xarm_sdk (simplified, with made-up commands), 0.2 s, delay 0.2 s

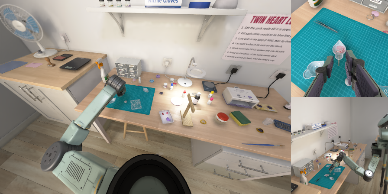R 763 236 84, 58 23 -78, 37 -93 0, 26. Base. Head 4 45. Camera 237 6 574, 70 5 -71, 7 -100 0
arm.set_servo_cartesian([762.9, 235.8, 83.5, -179.9, -38.7, 21.7])
arm.set_gripper_position(182)
base.move(0.0, 0.0, 0.0)
head.move(4.1, 45.1)

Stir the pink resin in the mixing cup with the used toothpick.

arm.set_servo_cartesian([764.1, 237.5, 63.4, -180.2, -34.4, 21.9])
